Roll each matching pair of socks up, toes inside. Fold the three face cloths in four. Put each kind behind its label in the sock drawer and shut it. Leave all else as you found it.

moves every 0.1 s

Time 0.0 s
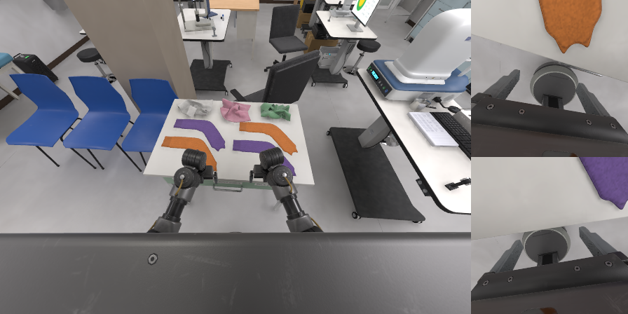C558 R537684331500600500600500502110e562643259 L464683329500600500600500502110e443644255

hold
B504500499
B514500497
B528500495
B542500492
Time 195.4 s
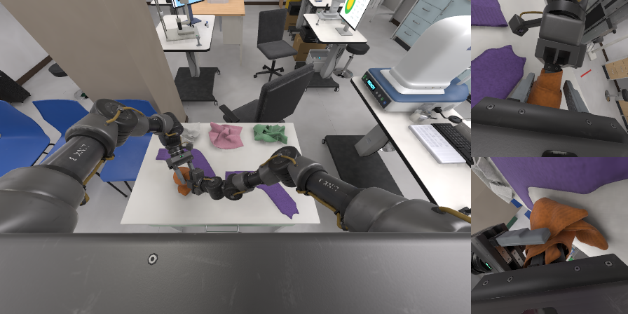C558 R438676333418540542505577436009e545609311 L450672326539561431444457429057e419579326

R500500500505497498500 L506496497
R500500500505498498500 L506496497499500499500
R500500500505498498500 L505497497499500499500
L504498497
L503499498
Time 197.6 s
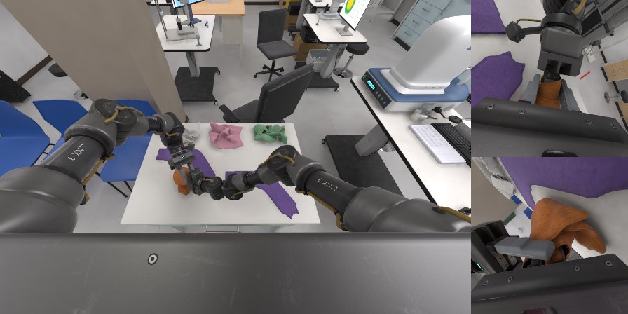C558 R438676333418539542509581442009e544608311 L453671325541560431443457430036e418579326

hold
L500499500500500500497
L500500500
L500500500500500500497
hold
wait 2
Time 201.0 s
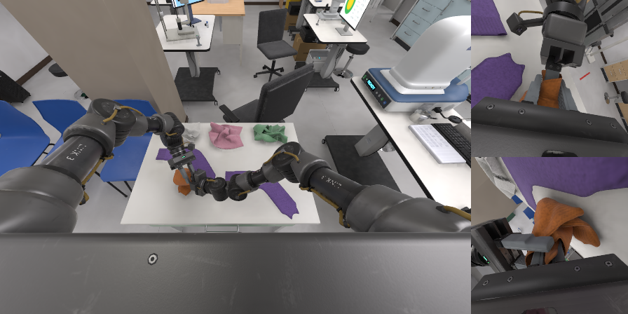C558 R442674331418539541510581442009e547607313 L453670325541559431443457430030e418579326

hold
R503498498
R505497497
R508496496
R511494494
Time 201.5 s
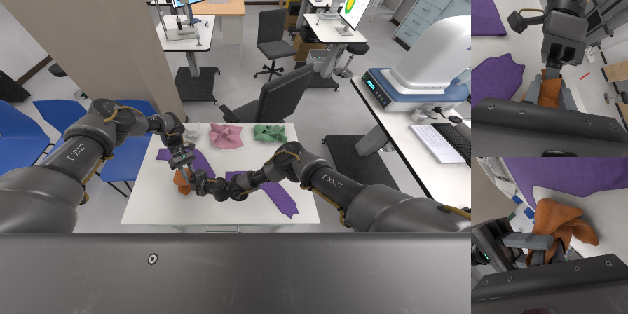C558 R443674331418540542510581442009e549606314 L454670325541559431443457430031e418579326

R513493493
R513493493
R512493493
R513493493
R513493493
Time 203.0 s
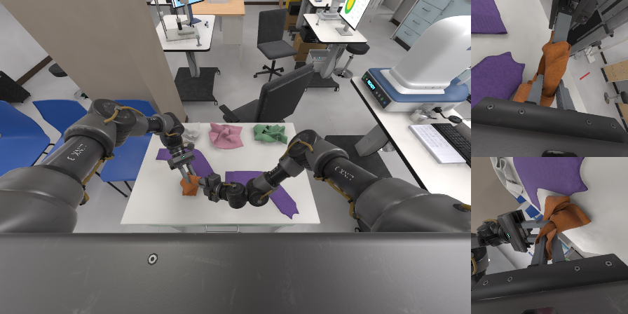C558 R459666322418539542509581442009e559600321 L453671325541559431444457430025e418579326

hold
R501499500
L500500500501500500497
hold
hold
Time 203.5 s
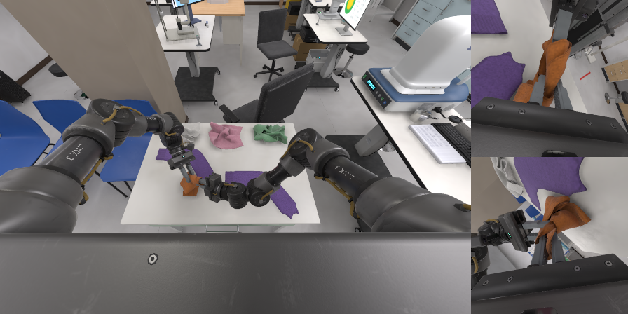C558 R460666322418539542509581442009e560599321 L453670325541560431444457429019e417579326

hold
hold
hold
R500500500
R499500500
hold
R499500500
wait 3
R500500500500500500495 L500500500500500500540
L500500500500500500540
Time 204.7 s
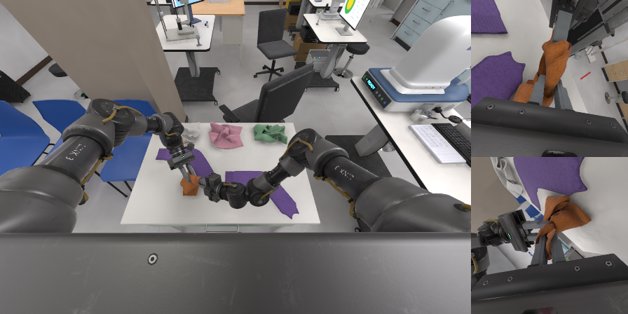C558 R459666322418539542509581442009e559599321 L453671325541560431444457429019e417579326

L500500500500500500540
L500500500500500500540
hold
hold
hold
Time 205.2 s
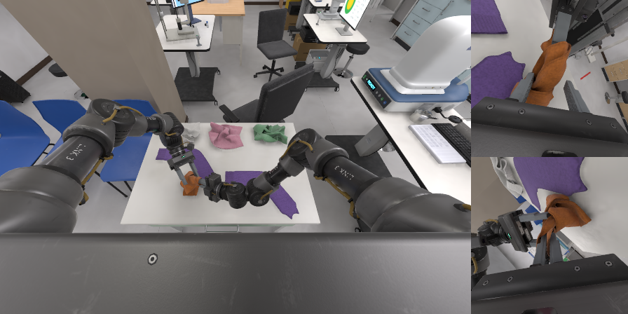C558 R459666322418539542509581442004e559599321 L453671325541560431443457429060e417579326

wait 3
R500499499498501501500 L497494507
R501499499495502503500 L493488515
R501498500492504505500 L489481524
R501497500490505507500 L486478526
R500497500488506508500 L484478520503499500500
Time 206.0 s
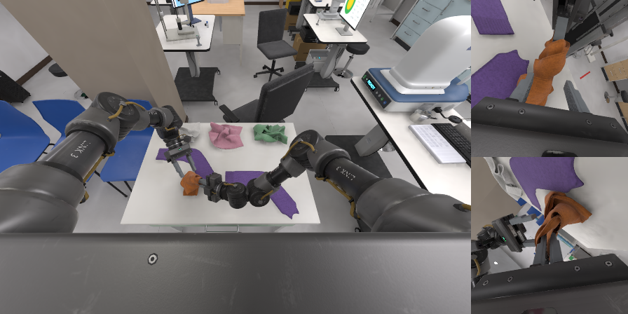C558 R459665322418538542502576434004e561601320 L448664333541560431444458429060e422575328

R499497500487507509490 L482482509506499501500
R497496500486507509500 L480486501508498501500
R495495499485507510500 L479487500509498501500
R494496500484507510500 L477488500510497501500
R494496501484507510500 L477488500511498501500
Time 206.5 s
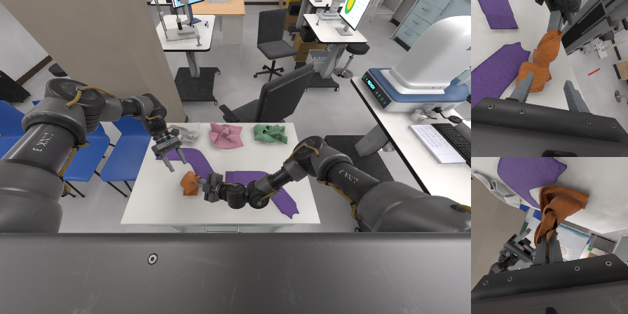C558 R458663322417536542483556419004e565605318 L439657335542569441447467422060e404565325

R493495501484507510500 L477489499511498501500
R492495499484507510500 L476489500511498501500
R491495499484507510500e505515488 L475490499510497501500
R490495500484508510500e505516487 L474490500510497501500
R490495501484508510500 L475491499510498501500
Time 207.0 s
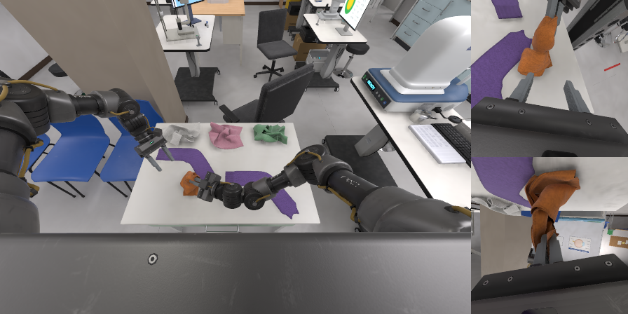C558 R454661322416534543465527410004e567611313 L426652335543580457451480415060e383557315

R490494501484507510500 L475492500510498501500
R490494500484507510500 L476493499510498501500
R490494500485507510500 L476493500510497501500
R490494500484508510500 L477494499510497501500
R491494501484508510500 L478494499511498501500
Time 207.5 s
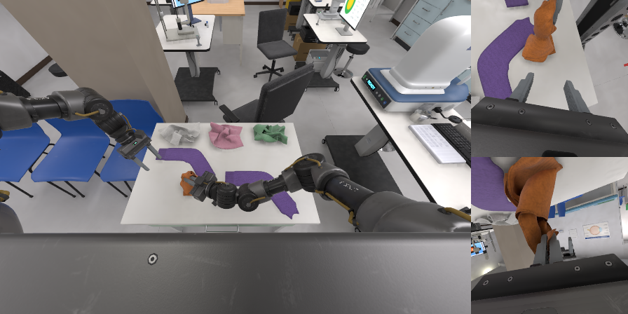C558 R449659322416532544453499412004e565615309 L415649335542586472454493411060e369552302

R492493501484507509500 L479495500511498501500
R493494501485507509500 L481495500510498501500
R494493501484507510500 L483496500508498500500
R494494500484507511500 L485496499506498499500
R495493500484506511500 L486497498504499499500
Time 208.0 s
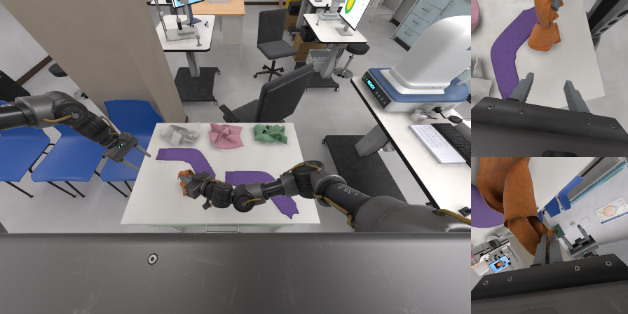C558 R445655323417531546445464425004e564620305 L405646334542590488458508410060e360551290

R495494500484506511500 L486497498502499498500
R496493501484506510500 L486497497501499498500
R495494500484506511500 L486497497501499498500
R495493501485505511500 L487497497501500498500
R495493500485505511500 L488497497501500497500
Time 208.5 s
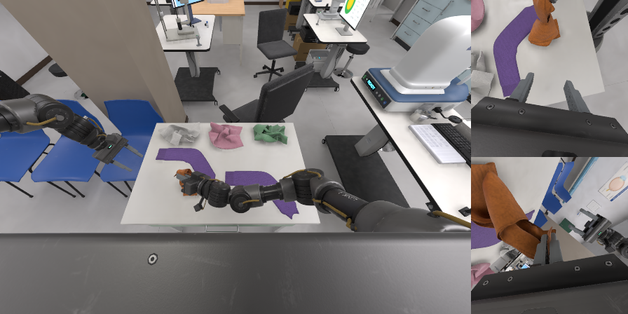C558 R442652323416528546448436444004e564623300 L398645333545589492459512410060e356551285

R496492501484506511500 L487497497
R496493500484506511500e498505494 L487497496501499498500
R496493500484505511500e497505494 L488497496501499498500
R496492501484505511500 L488497496501499497500
R496492501484506510500 L488497496
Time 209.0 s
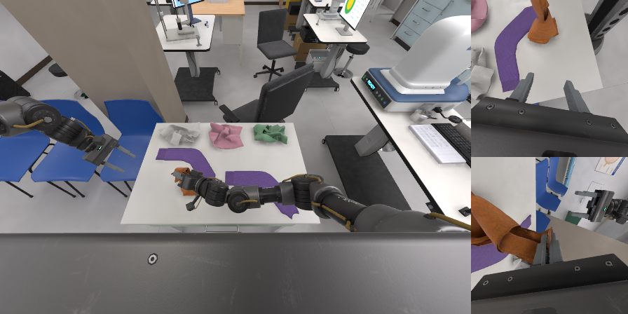C558 R440649324415526546456417466004e563626297 L392643331549587494461515409060e354550280

R496491501484506511500 L489497496501500498500
R496491500484506511500 L490497496501500498500
R496492500484506511500 L490498496501499497500
R496492501484506511500 L490498495
R497492501484505511500 L490498495500499498500
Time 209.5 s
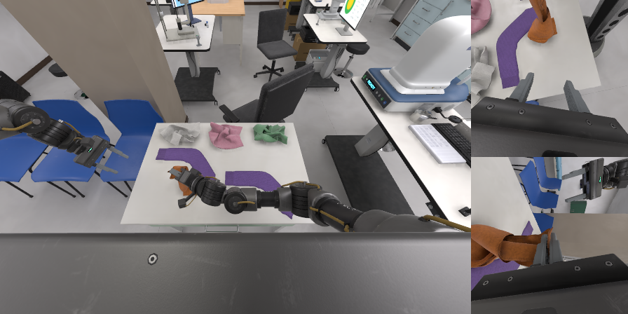C558 R438645324416524548472404498004e561630292 L386642329553585495462519409060e352551276

R497491501484505511500 L490498495501499498500
R497491501484505510500 L491498495501499497500
R497491501484506510500 L492498495501500497500
R498492500484506511500 L493499495501500498500
R498492501484506511500 L493499495501499498500
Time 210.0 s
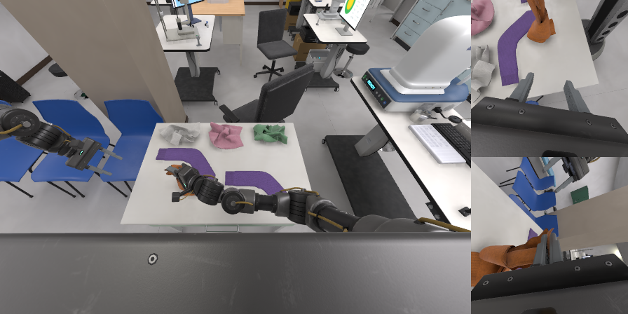C558 R437640324416522550491404527004e559633286 L382641327556583497464522409060e351551273

R498491501484506511500 L494498495501499498500
R498490501485506511500 L494498495501500498500
R498491500485506511500 L495499494501500498500
R499491501484506511500 L495499494501499497500
R499491501484505510500e494503492 L496499495
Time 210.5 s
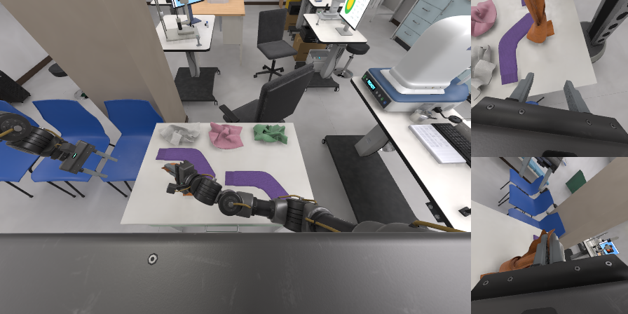C558 R435636325417521552512415552004e556635280 L379640324559580500466525409060e349551269

R499492501487504509500e495502495 L497499496500500498500
R499494501491503507500 L499499497500500498500
R500497501495502504500
hold
L500500500
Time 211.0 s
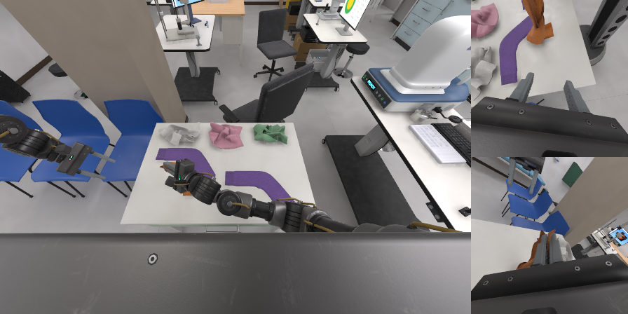C558 R435633325418521553522425563004e554636278 L378640323561579500467526409060e349552268

hold
L500500500
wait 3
R501493500498501501500 L500499499
R500486502497501502500 L500497498501500499500
R500476503495502504500 L499496496501501497500
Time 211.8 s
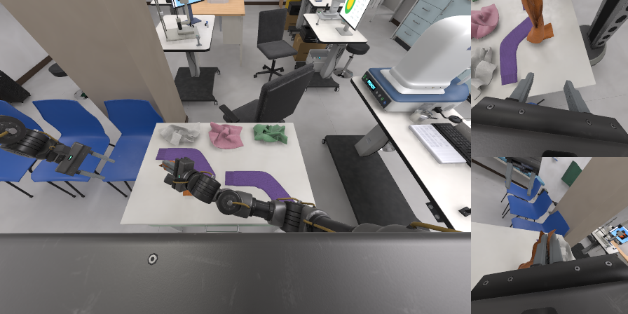C558 R435630326418521553524427564004e553636278 L378640322562578501467527409060e349552267

R500471504494502506500 L498495495501501496500
R500467504493502507500 L498495495500502495500
R500466505493502507500 L499494496501501495500
R500466505493502506500 L499494496501502496500
R500466506493503506500e492491514 L498494495501501496500
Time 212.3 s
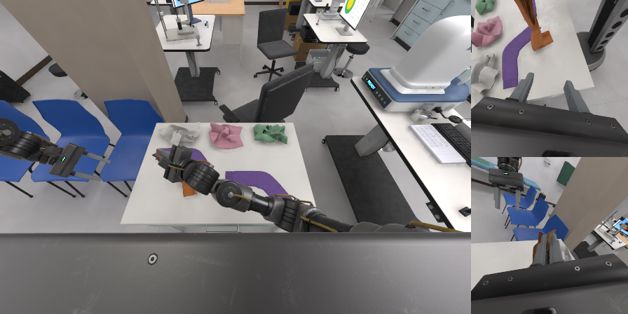C558 R435616328418519554532437571004e550634280 L377637320567574500467530411060e348552266

R499466504493503506500e494488520 L498494495500501496500
R500467505493502507500e492489517 L499495495500501495500
R500467505493502507500e491490514 L499495495501502495500
R500467505493502507500e493486519 L498495495501502496500
R500465505493503506500e491485518 L498494495501501496500
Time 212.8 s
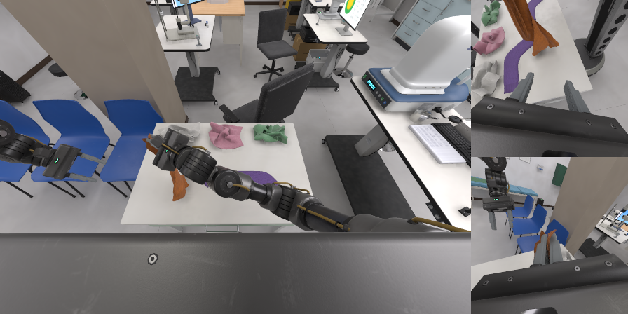C558 R435598331418516555542452577004e546629289 L376635317573568499467534412060e348552266

R500466505493503506500e488488513 L499494495500501496500
R500466505493502506500e490486516 L498494494500501495500
R500467504494502506500e491485517 L498494495501502496500e501504502
R500473504495502505500e492487513 L499495496501501496500
R500480503496502504500e494490510 L500497497
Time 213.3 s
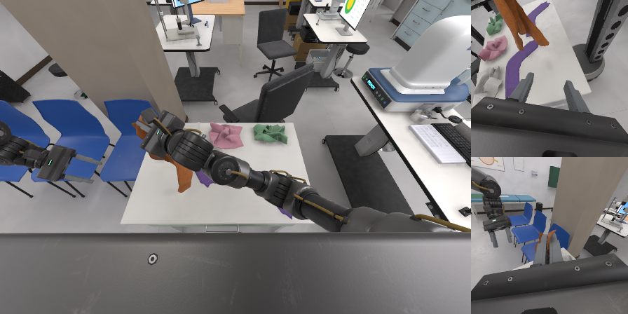C558 R435583333419515557549464579004e541622296 L375632315578563499468537413060e348553266

R500489501497501503500e498493508
Re500496504
R501499500 L500500500500501500500
hold
hold
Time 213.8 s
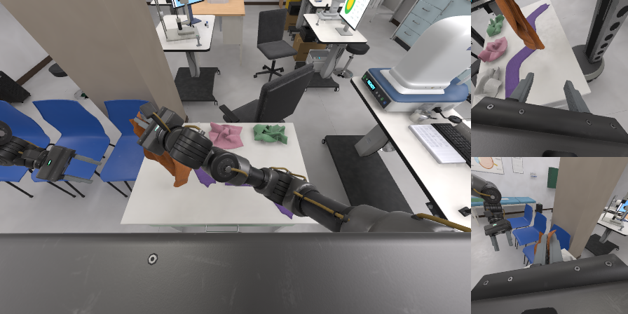C558 R434581333419514557550466580004e540620298 L375632315578563498468537413060e349553267

hold
hold
hold
hold
hold
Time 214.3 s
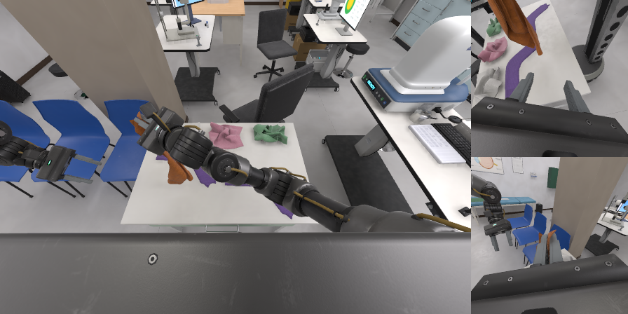C558 R434581333419514557550466580004e541620298 L375632315578563498468537413060e349553267

hold
hold
hold
hold
hold
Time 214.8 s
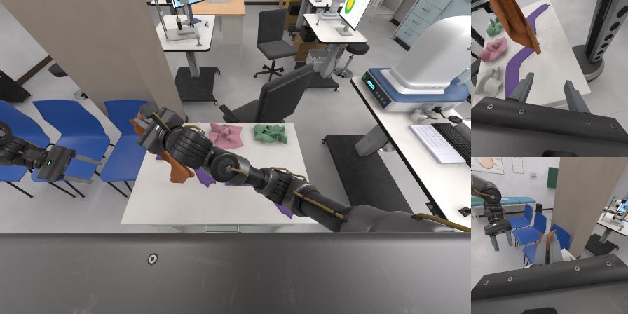C558 R434581333419514557550466580004e541620298 L375632315578563498468537413060e349553267

hold
hold
hold
hold
hold
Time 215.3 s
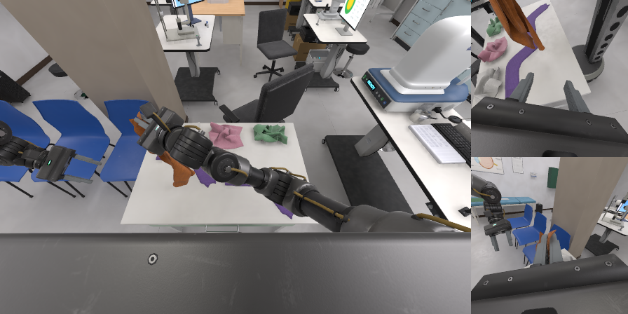C558 R434581333419514557550466580004e541620298 L375632315578563498468537413060e349553267

hold
hold
hold
hold
hold
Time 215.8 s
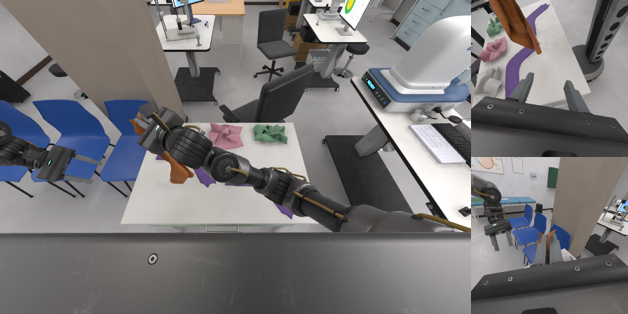C558 R434581333419514557550466580004e541620298 L375632315578563498468537413060e349553267

hold
hold
hold
hold
hold
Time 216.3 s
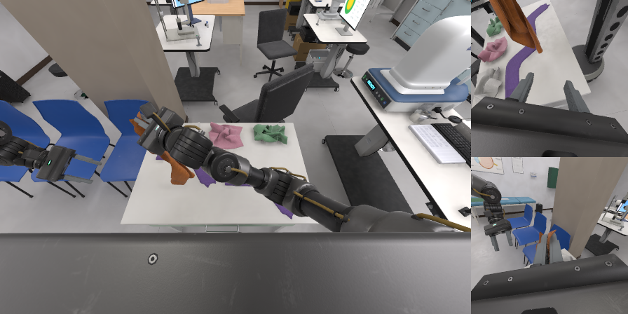C558 R434581333419514557550466580004e541620298 L375632315578563498468537413060e349553267

hold
hold
hold
hold
hold
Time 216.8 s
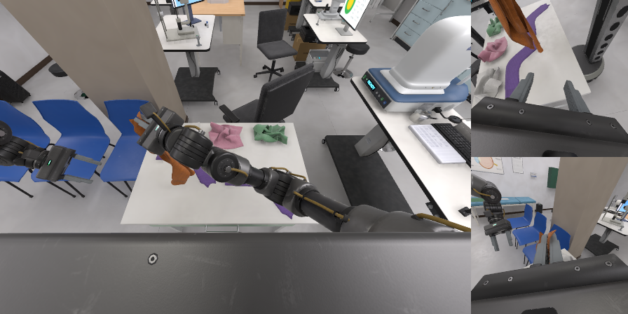C558 R434581333419514557550466580004e541620298 L375632315578563498468537413060e349553267

hold
hold
hold
hold
hold
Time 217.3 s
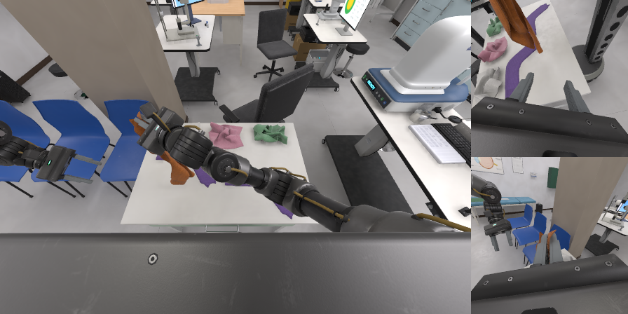C558 R434581333419514557550466580004e541620298 L375632315578563498468537413060e349553267

hold
hold
hold
hold
hold
hold
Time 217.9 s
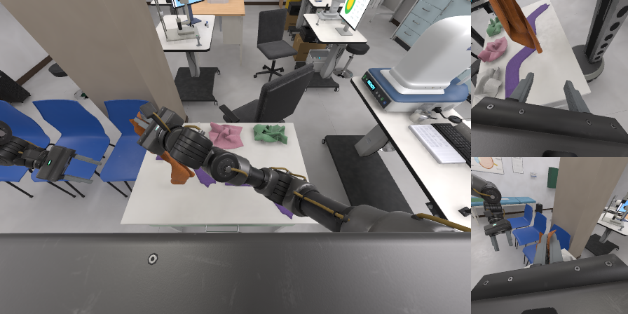C558 R434581333419514557550466580004e541620298 L375632315578563498468537413060e349553267

hold
hold
hold
hold
hold
Re503497505
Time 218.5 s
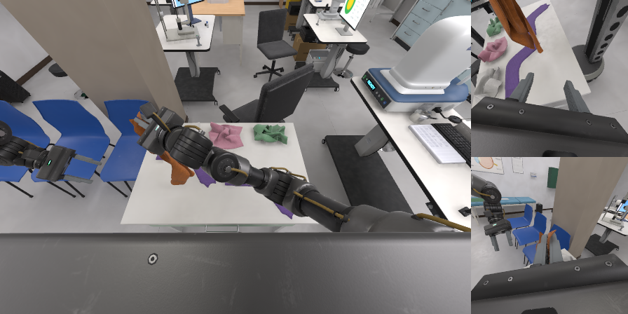C558 R434581333419514557550466580004e541620298 L375632315578563498468537413060e349553267

Re508490516
R500500500e513482525
Re514478528
R500500499e513476527
R495501490500498500500e506477522
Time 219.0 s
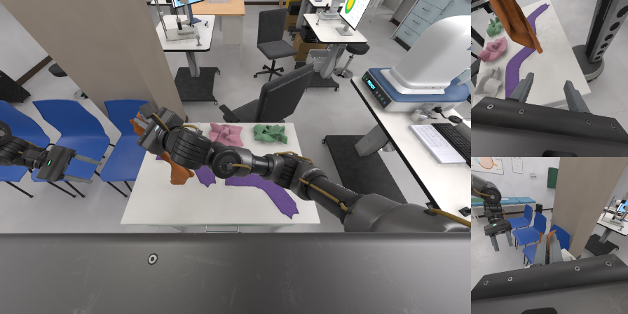C558 R434581333419514557550466580004e546612309 L375632315578563498468537413060e349553267

R488500479499497500500e494486510
R478502466498495500500e481494498
R470504455497494500500
R468506455497493500500
R470508460497493500500
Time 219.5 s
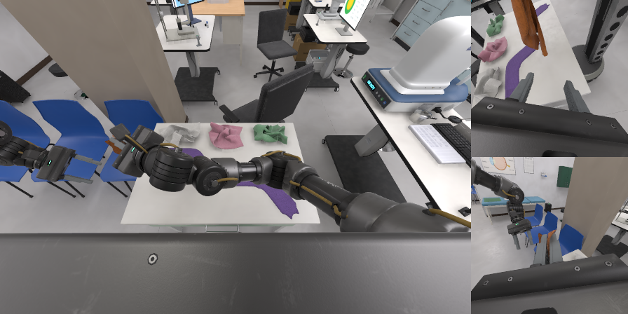C558 R422583315414516549543469585004e537608308 L375632315578563498468537413060e349553267

R473510469497493500500e482498494
R476512474497493501500e487489503
R479513481498492501500e493486508 L501499500
R482514486497492500500e497489507
R486517494496494499500e499491506
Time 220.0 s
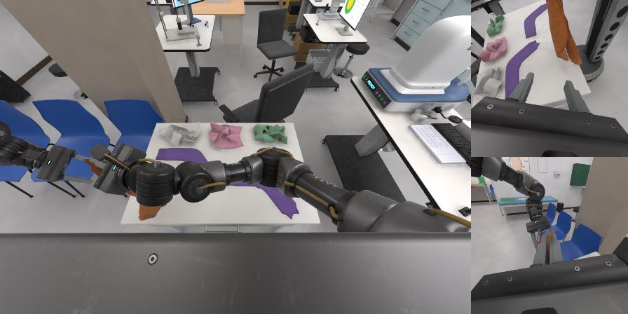C558 R411589304409517538532474591004e531604308 L375632315578563498468537413060e349552267

R489519502495497499500e499496503
R491525513495499498500
R491530523495500498500
R492533529495500498500
R494534530494501498500
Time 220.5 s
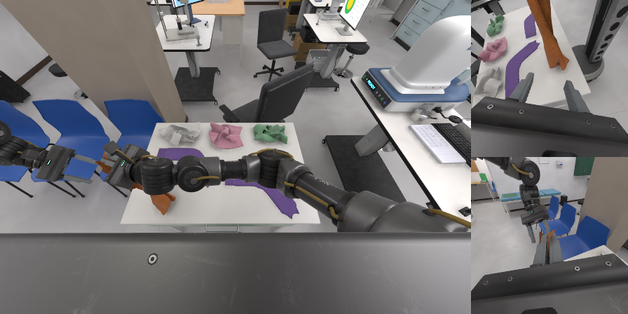C558 R406602313409523535531480593004e531605308 L375632315578563498468537413060e349552267

R497534529492503498500e502503498
R500534527491506498500e501501499
R505532525490508499500e502503498
R508532524488509500500e503506497
R512532524487510500500e505509495
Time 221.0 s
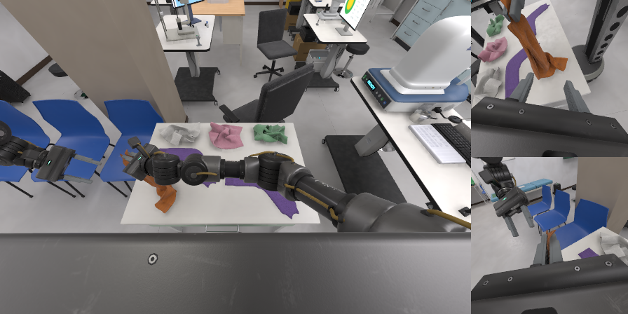C558 R407619326414531540541496591004e532607307 L375632315578563498468537413060e349552267

R515531523488510500500
R515527520490509500500
R513521515492507500500
R508512508
R504505503
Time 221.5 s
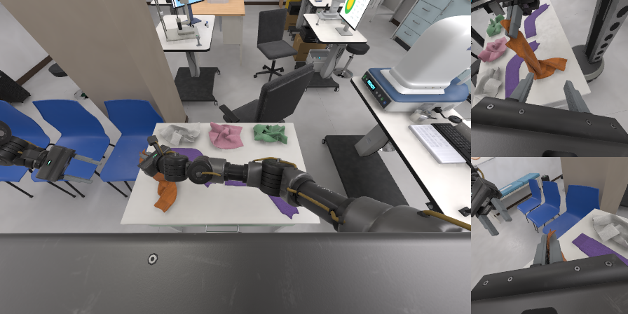C558 R413630334419537545551508586004e535612304 L375632315578563498468537413060e349553267

hold
hold
hold
hold
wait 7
R501500500499501500500
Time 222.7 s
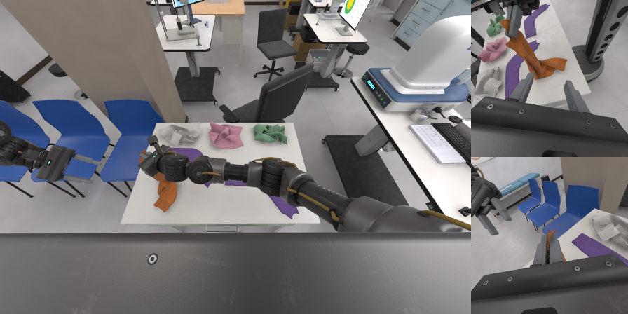C558 R413630334419537545551507586004e535612304 L375632315578563498468537413060e349553267

R504504500497503501500
R509509501495505501500
R516516502492509502500
R521521502489512503500
R523523502488513503500
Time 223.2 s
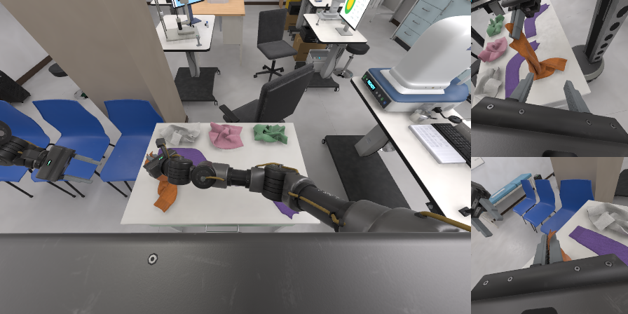C558 R418636335423541549560517578003e538617300 L375632315578563498468537413060e349552267

R523523502488513503500e510515488
R523522502488513503500
R522523501488513503500
R522521500488513503500
R523521500488514503500
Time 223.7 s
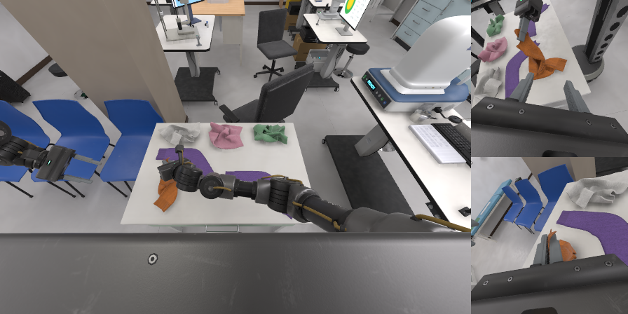C558 R429647335433548556574535558003e543625293 L375632315578563498468537413060e349552267

R524520500488514503500
R524520499489514504500
R524519497490514504500e509510488
R524519494491515504500
R524518491491516504500
